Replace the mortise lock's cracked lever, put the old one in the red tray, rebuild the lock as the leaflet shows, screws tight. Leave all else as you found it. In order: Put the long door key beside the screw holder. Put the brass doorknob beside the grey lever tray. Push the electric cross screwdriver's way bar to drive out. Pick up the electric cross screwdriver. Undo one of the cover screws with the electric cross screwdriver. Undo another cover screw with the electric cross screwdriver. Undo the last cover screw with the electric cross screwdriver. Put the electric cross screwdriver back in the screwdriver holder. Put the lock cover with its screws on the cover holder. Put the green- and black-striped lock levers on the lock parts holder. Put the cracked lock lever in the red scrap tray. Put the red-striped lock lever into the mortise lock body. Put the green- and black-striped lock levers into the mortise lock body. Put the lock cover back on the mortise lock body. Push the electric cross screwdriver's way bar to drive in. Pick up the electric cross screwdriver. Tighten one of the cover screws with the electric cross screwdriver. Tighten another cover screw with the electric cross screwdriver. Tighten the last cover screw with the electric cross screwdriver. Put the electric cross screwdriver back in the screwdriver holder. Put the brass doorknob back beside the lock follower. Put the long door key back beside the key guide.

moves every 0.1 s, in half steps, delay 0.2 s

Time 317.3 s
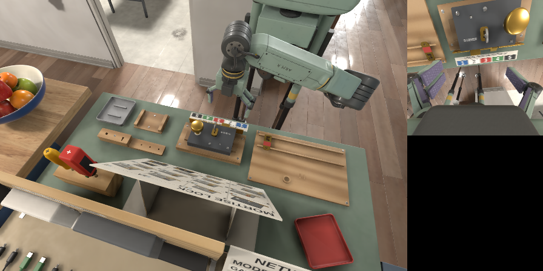C557 R521642367500600500408500540120e605614357

hold
R500494500
R500480500e500482500
R500464500e500464500
R500452500e500454500
R500452500e498454501
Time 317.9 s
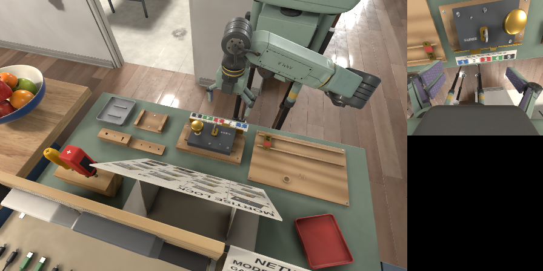C557 R521639367500600500408500540120e605612357

R500456500e498458501
R500464500e500462500
R500484500e503476498
hold
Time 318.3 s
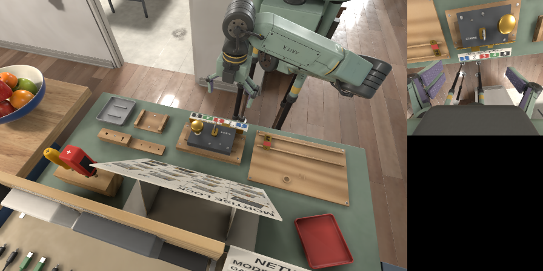C557 R521629367500600500408500540120e605602357

hold
hold
hold
hold
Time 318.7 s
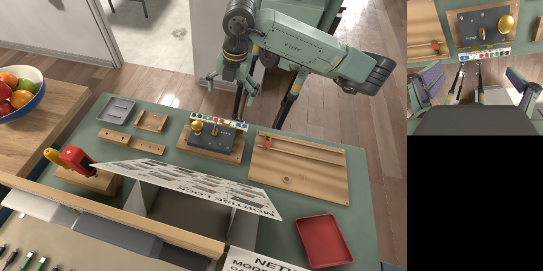C557 R521628367500600500408500540120e605599357

B501497501
B504492503
B507485506
B510478508
B513472511
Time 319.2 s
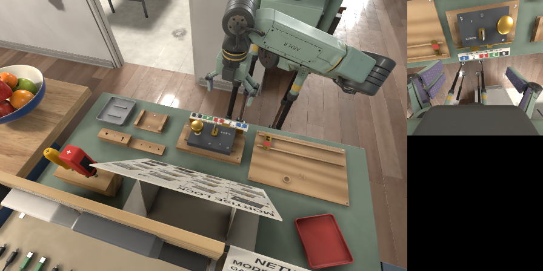C557 R520628367500600500408500539120e604599357

B515468512
B516464514
B517462515
B518461515
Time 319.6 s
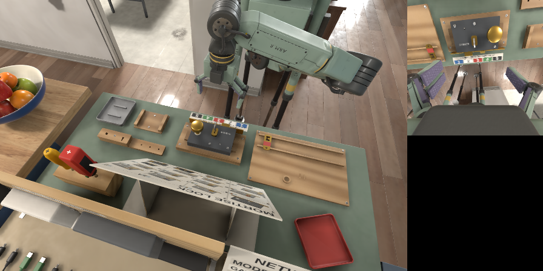C557 R511628364500600500407500536120e595599357

B518461515
B518461515
B517463514
B515467512
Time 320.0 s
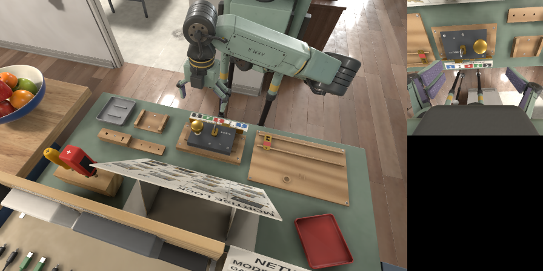C557 R498628360500600500405500532120e583599357

B513471511
B510478509
B507484507
B504490504
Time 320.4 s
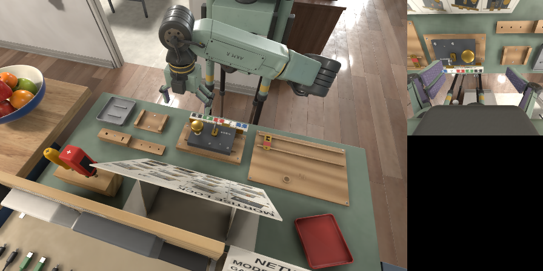C557 R486628355500600500404500528120e570599356

hold
hold
hold
hold
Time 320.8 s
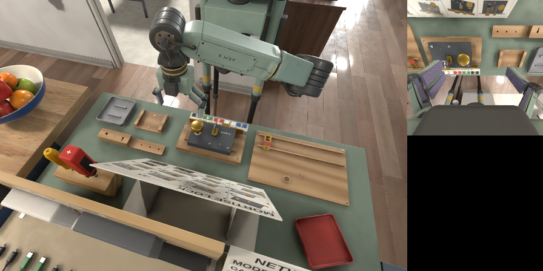C557 R483628354500600500404500527120e568599356

hold
R512504500500500500460
R530510502502500499460
R554518502502500499460e550518525
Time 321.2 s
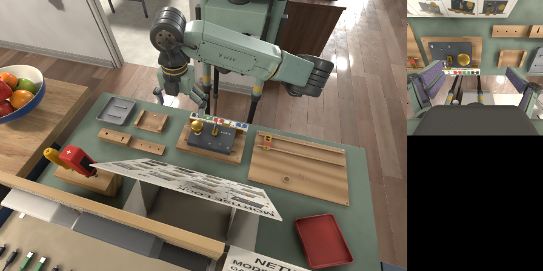C557 R484628354500600500404500527120e568599356

R571524504504500500460e572510547
R581528506504500500460e582500567
R583530507505500497460e578502571
R569532505504500498460e559516554
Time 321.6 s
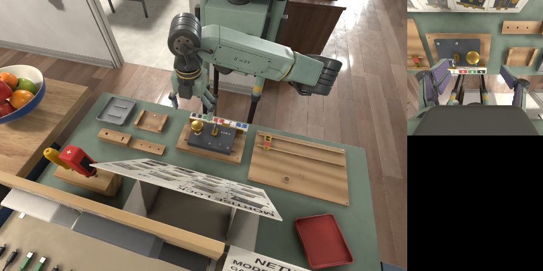C557 R494632355500600501404500527097e578602361

R549532503504500498460e544514542
R525530500502500499460e524498530
R509524500e511490519
R503516501e502494508
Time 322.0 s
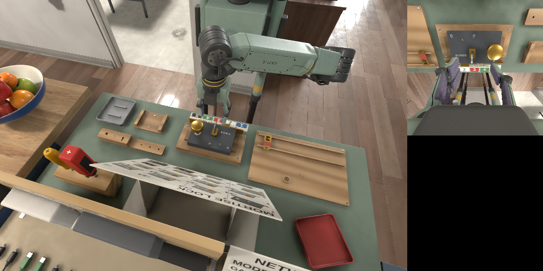C557 R509639356500600504404499527060e592605374

R500508500
R500504500
hold
hold
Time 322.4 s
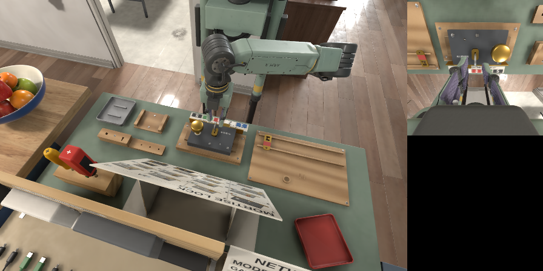C557 R510642356501600504404500527030e594604377

hold
R500512500502500499488
R499524498
R499532498
R499534498
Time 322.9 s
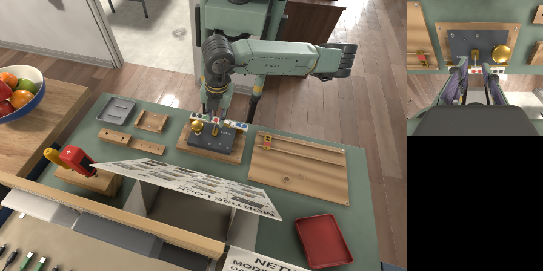C557 R510644356501600505404500527029e594604376

R498532501
R500522500
R500514500
hold
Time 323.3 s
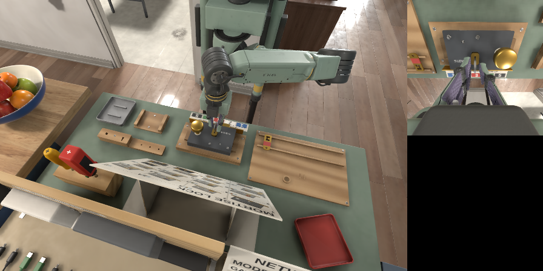C557 R510651356501600505404500527018e594608375

R500502500
R500500500500500500482
hold
hold
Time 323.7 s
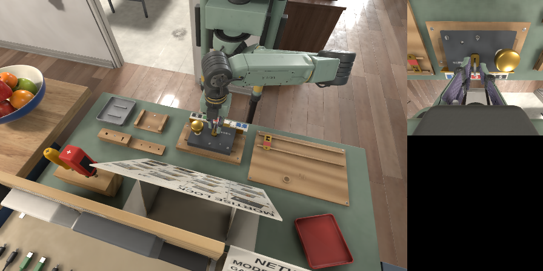C557 R510653356501600505404500527017e595609375

hold
hold
hold
hold
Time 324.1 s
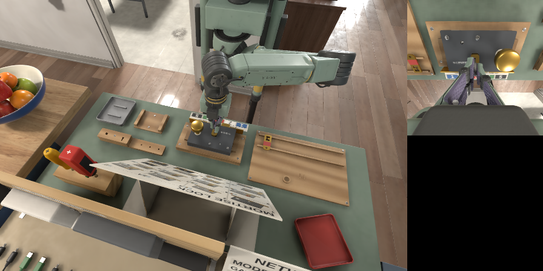C557 R510653356501600505404500527003e595609375

hold
hold
hold
R499486498
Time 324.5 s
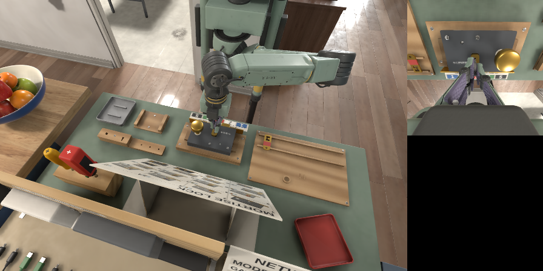C557 R510653356501600505404500527003e595609375

R499468498
R499448498e489470506
R498434496e488464507
R499424498e484464504
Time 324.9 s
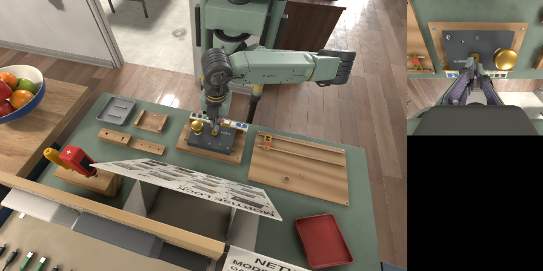C557 R510648356501600505404500527003e594605375

R496424500e483464502
R481438499
R463460500
R438484500
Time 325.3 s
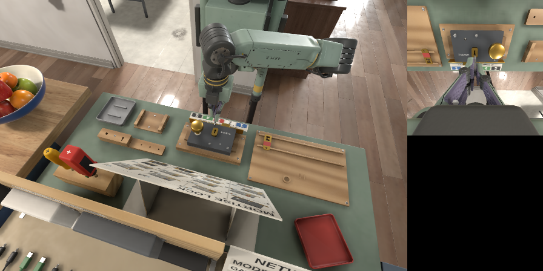C557 R509634355501600505404500527003e591599376

R417504498
R403514498497500499500e425490438
R399518498496500502500e418502433
R396518498e410516428
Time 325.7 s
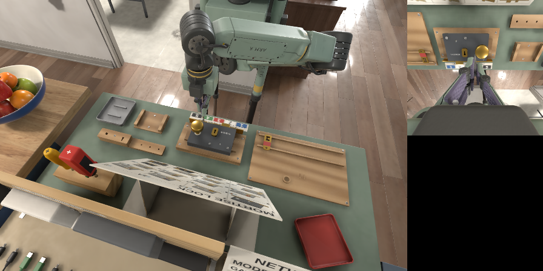C557 R497629355502600505404500527003e581592370

R396518498496500502500e407510439
R396520498496500502500e406502453
R397518499e404516454
R394518499497500504500e400518459
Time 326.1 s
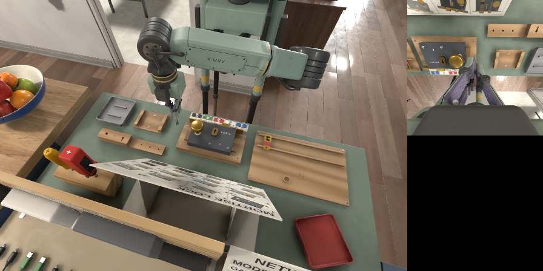C557 R475633354502600504404501527003e561593355

R398518497e406506474
R396518498496500502500
R397518499
R401518497496500502500
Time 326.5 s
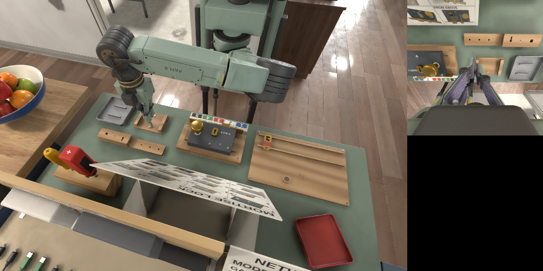C557 R452636354502600503404501527003e539595347

R409520497497500504500
R427528499497500504500
R449538498
R474540498
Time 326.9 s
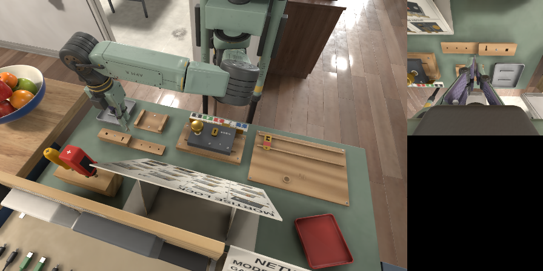C557 R431640354501600501404501527003e519596346

R490534499
R499520498
R502510499
R500504500
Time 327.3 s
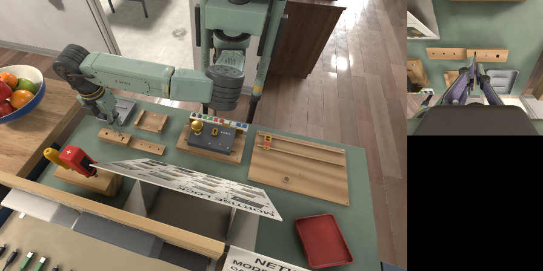C557 R424648353500600500404500527003e513599345

R500502500
hold
hold
hold
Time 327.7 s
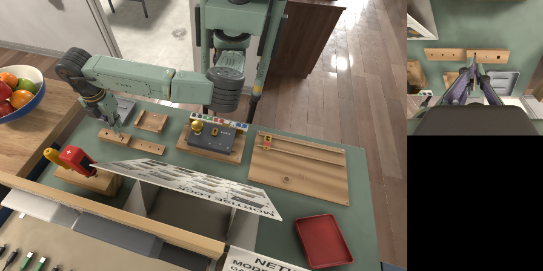C557 R424649353500600500404500527003e513600345

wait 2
R498506501
R499514503
R501522502
R500526500
R500528500
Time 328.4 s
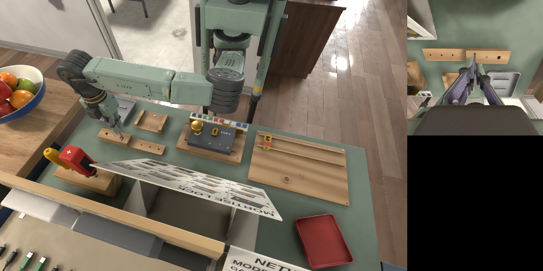C557 R424652354500600500404500527003e513601344

R500524500
R500516500
R500508500
hold
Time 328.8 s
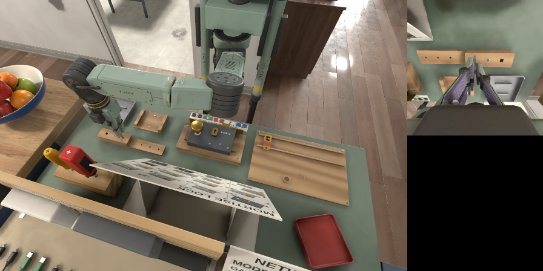C557 R424657354500600500404500527003e513603343

hold
hold
R500500500500500500510
hold
hold
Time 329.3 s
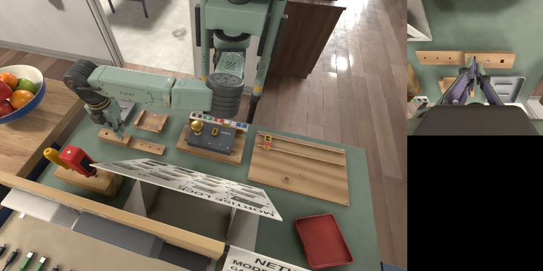C557 R424657354500600500404500527003e513603343

hold
hold
hold
R500492500
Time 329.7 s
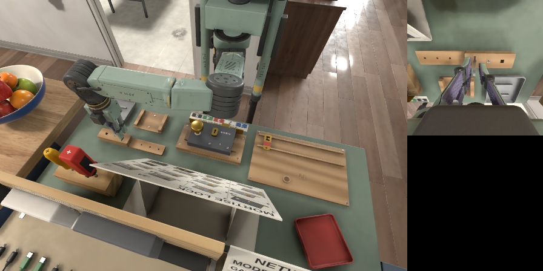C557 R424658354500600500404500527016e513603343

R500478500
R503460501
R507444501
R522446499500500500540
R544464501500500500540
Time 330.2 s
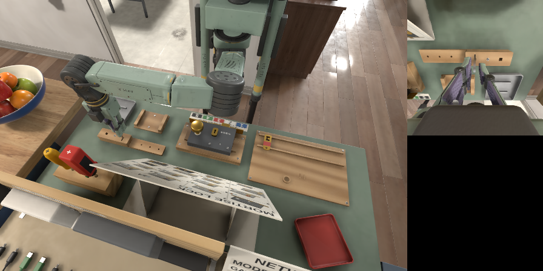C557 R424653354500600500404500527016e513601344

R568484504500500500540e561502494
R590492501500500500540e580520488
R601494502500500500540e592522493
R601494502502500499535
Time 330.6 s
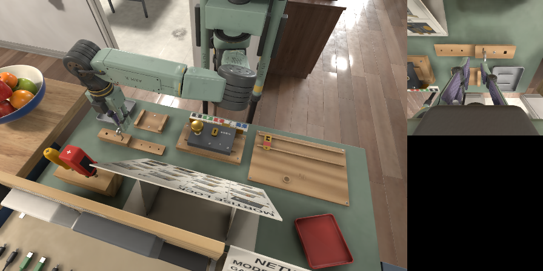C557 R436644354500600500404500527031e527600344

R604494502501500497500
R604494502e602496524
R605494504e604494532
R605494504
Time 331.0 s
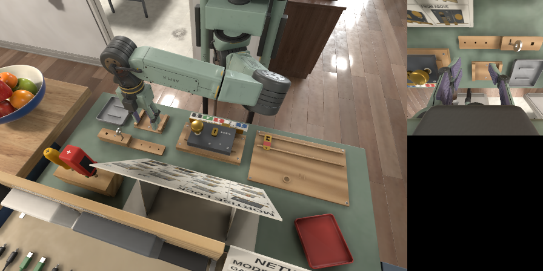C557 R455643355499600500404499527062e543602345

R604494502502500499500
R599496503
R588498502e580516543
R572502502e564506542
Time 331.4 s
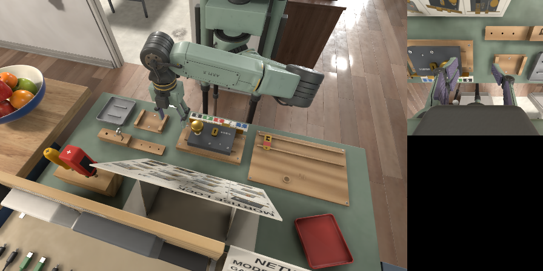C557 R478642356499600499404499527070e565604352

R547510502e545502532
R523520501e525498521
R509520500e513490516
R502514499e508484514
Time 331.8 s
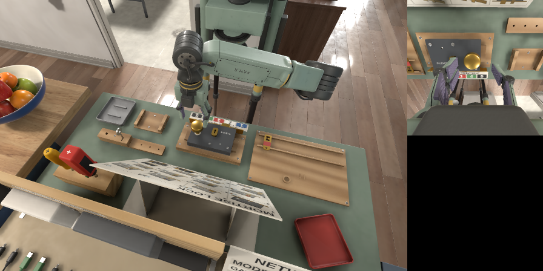C557 R493642356499600500404499527070e580607360

Re503486510
R500502500
hold
hold
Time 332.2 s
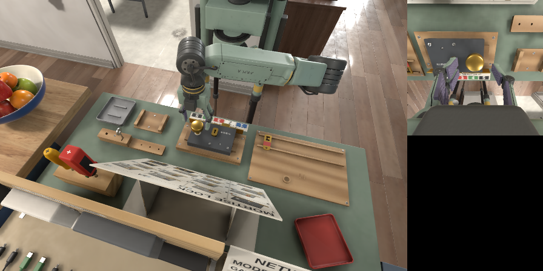C557 R494645356500600500404500527070e582604363

hold
R500516500500500500488
R500530500
R499536498
R500532500
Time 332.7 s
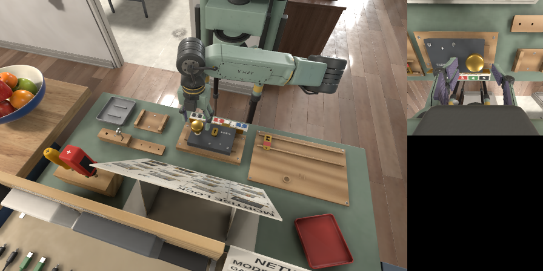C557 R494647356500600500404500527070e582605363

R500522500
R500512500
R500504500
hold
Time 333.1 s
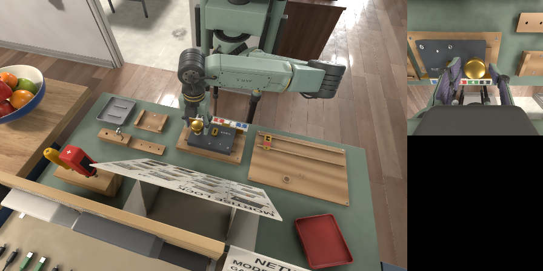C557 R494653356500600500404500527058e583608362

R500500500500500500481
hold
hold
hold
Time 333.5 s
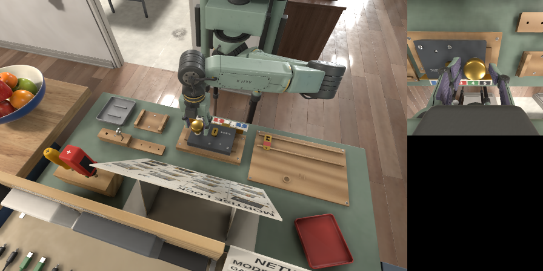C557 R494654356500600500404500527056e583608362

hold
R500500500500500500493
hold
hold
